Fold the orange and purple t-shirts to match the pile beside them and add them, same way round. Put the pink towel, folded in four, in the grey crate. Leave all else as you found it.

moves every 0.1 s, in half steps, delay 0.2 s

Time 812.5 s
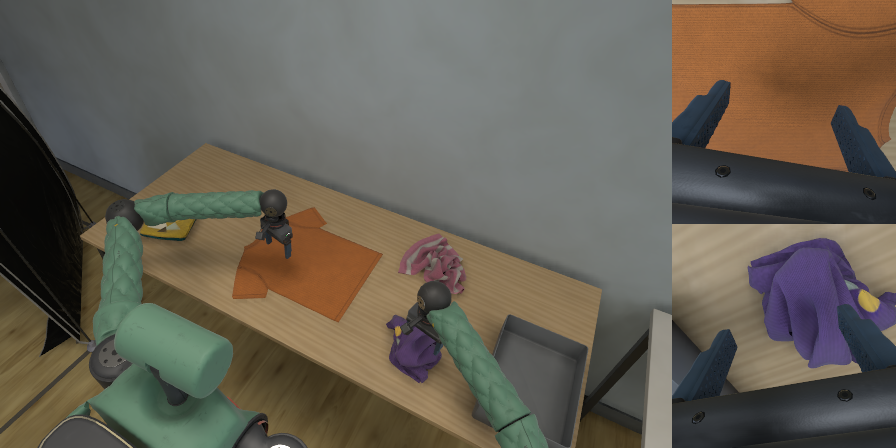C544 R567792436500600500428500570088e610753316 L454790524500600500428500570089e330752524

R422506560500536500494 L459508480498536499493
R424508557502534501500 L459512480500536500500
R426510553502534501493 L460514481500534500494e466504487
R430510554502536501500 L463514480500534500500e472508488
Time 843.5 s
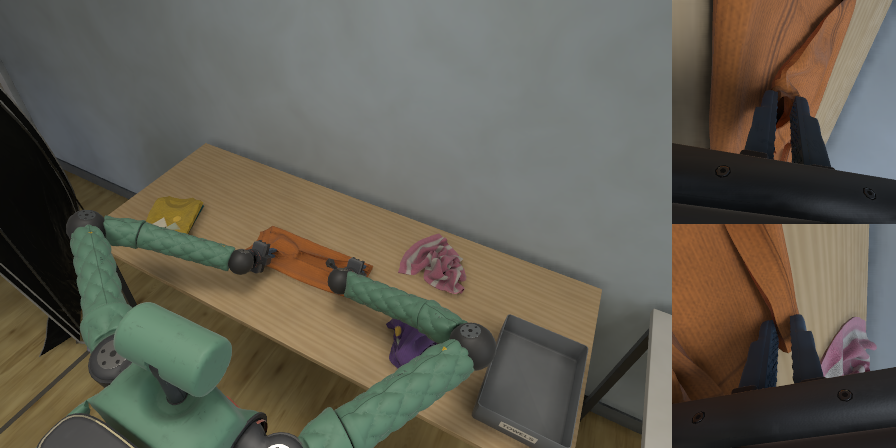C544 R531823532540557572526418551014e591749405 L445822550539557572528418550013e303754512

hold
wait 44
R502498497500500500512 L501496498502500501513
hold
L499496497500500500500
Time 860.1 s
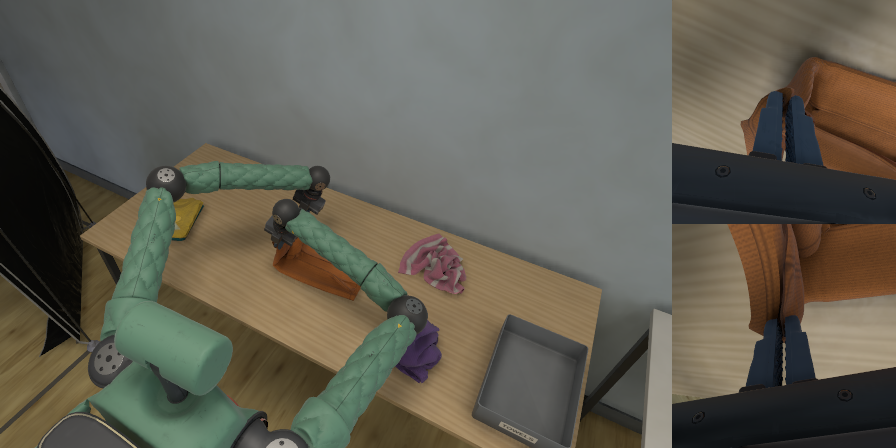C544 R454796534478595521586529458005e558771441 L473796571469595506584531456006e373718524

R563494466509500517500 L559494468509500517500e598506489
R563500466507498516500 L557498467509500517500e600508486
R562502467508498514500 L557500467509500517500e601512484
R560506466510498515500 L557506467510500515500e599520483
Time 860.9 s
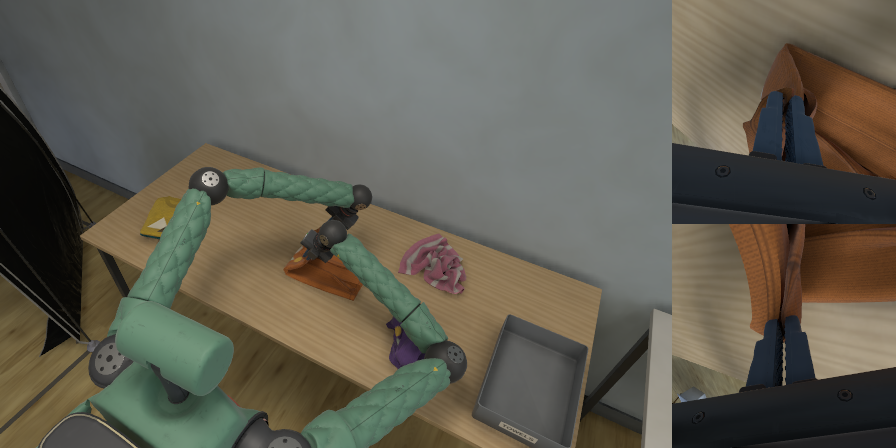C544 R480796521456584532577553465005e583786412 L498797558447583517574555461006e408715518

R555526470507498516500 L551526470508500514500
R553530471508498514500 L549530473508500514500
R550536472508498514500 L548536475508500514500
R546540474506498513500 L545538476507500511500
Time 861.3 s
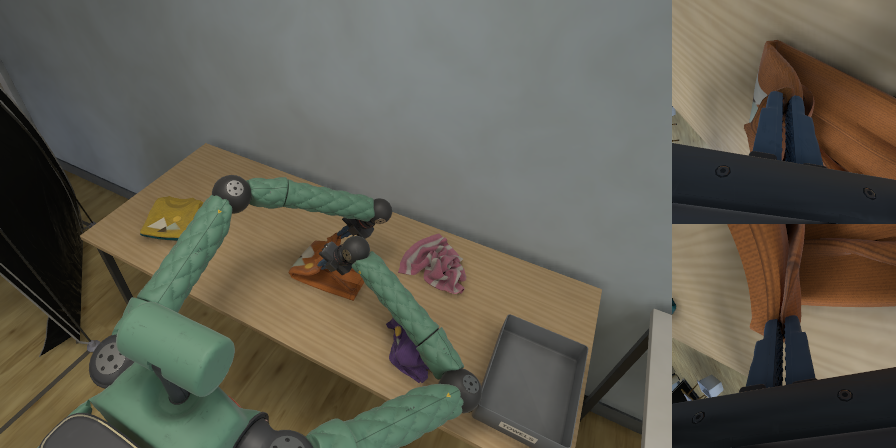C544 R493801515447576536571564469005e590795396 L510801552438576522567565464005e426718512

R545546476506500513500 L541546475507502511500e585560467
R538546479505500510500 L534546479507502511500e576560467
R532548482505500508500 L528546482506500509500e570562470
R522542487504498505500 L522542487504500505500
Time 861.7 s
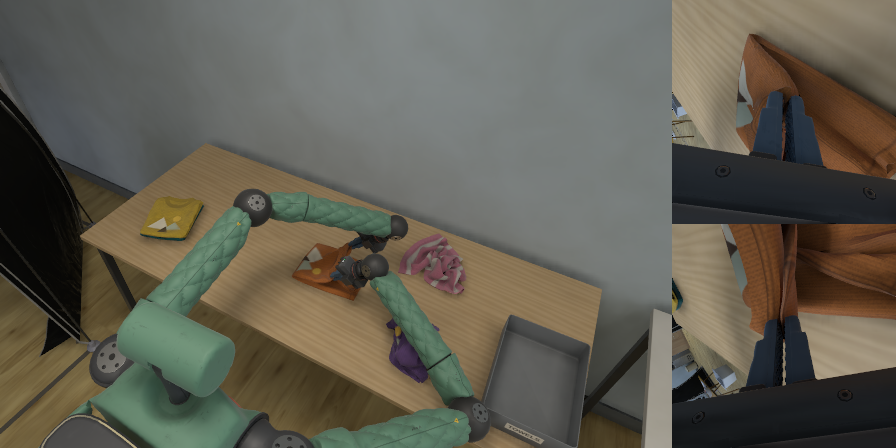C544 R504809509439569539564572473005e594804381 L520810547431568525561573468005e440726507

R515534490502498504500 L511534493502500504500
R499498502500500500500 L491486499499500497500
L486470503499500497500
hold
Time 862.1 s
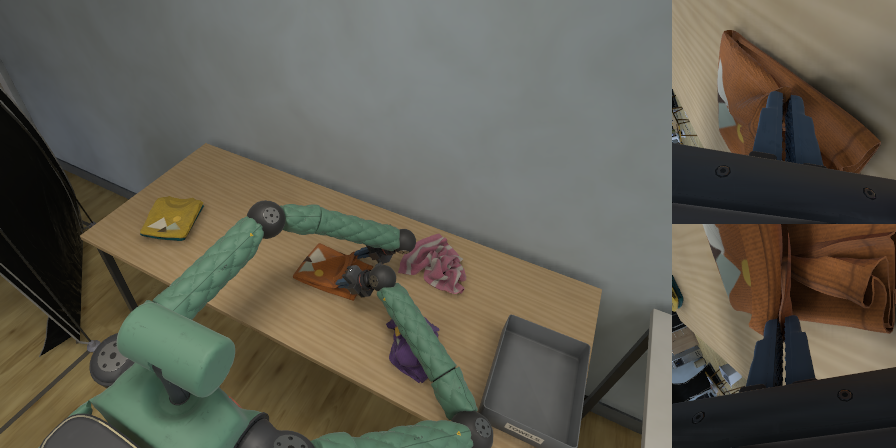C544 R507815507437566541562575475005e595808374 L525819544428564528557577470005e449734503

R498498499 L500502496500500500495
hold
hold
hold
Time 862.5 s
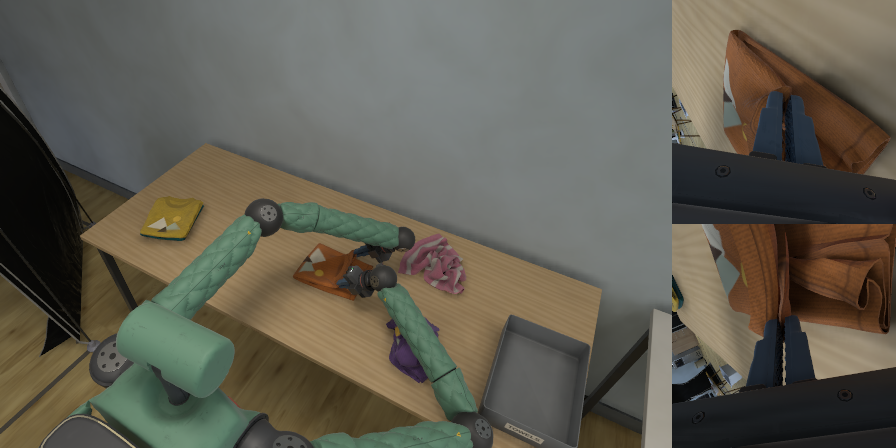C544 R508815507437566541562575475005e595808374 L524816545429565527558576470005e447732504

hold
hold
Re502492504
Re512468503
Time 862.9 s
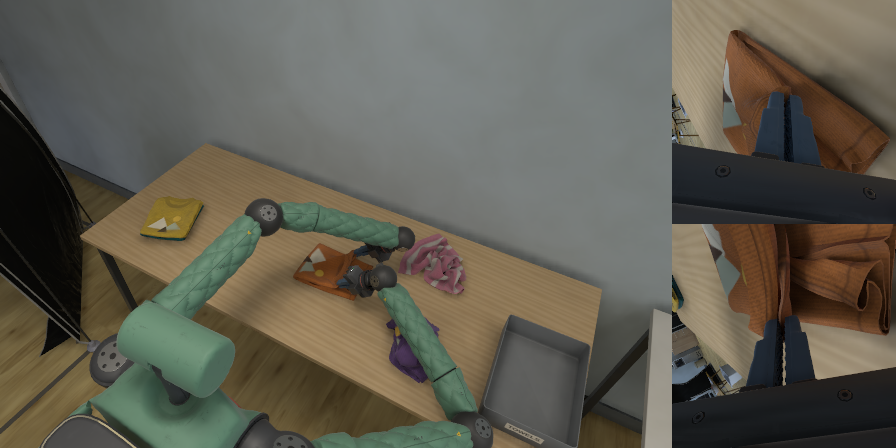C544 R508815507437566541562575475005e595808374 L524816545429565527558576470003e447732504

Re520446502
Re519442504
Re515444507
Re513448506
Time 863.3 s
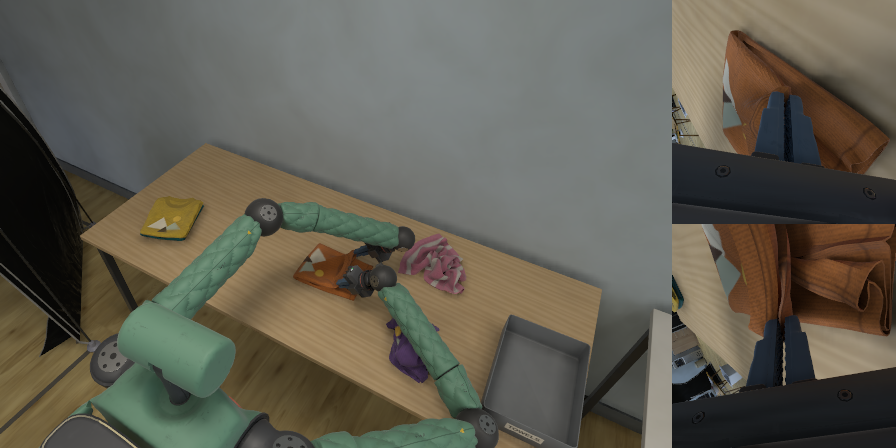C544 R508816507437566541562575475005e598801374 L524816545429565527558576470003e447732504

Re511444509
Re510446506
Re509450505
Re505452510
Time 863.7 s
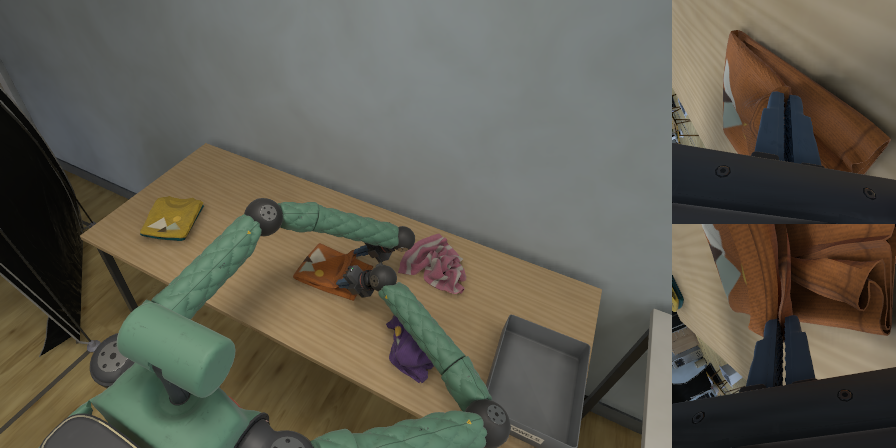C544 R508816507437566541562575475005e602788374 L524816545429565527558576470003e447732504

Re504450512
Re503446514
Re502448513 Le520518491
Re500454512
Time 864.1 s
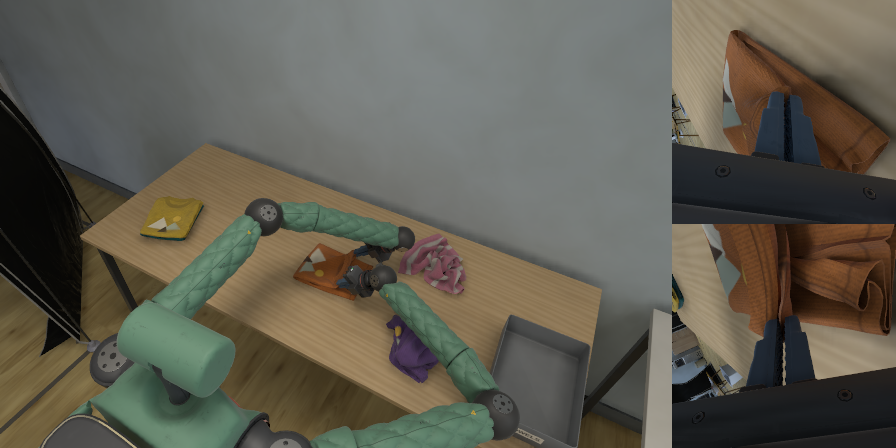C544 R508816507437566541561575475005e604776374 L524816545429565527558576470003e447732504

Re498452515
R497498498e496454514
Re496466514
L498494499500500500500
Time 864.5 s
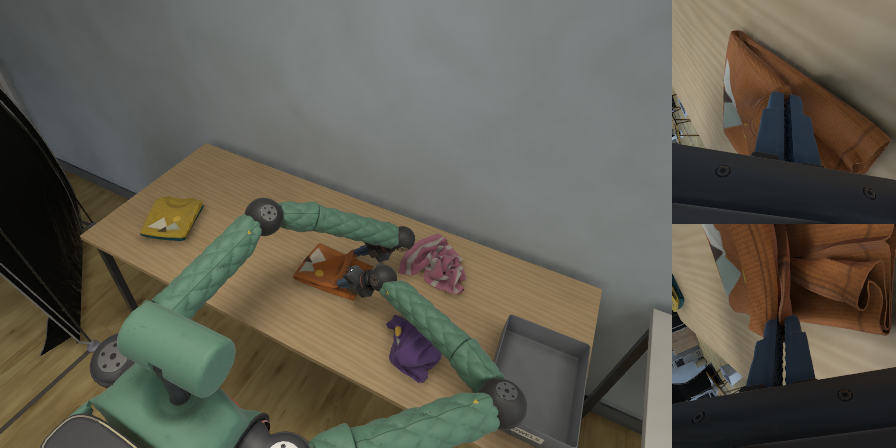C544 R508816507437566541561575475005e604763376 L524816545429565527558576470003e447732504

hold
hold
hold
L496496500
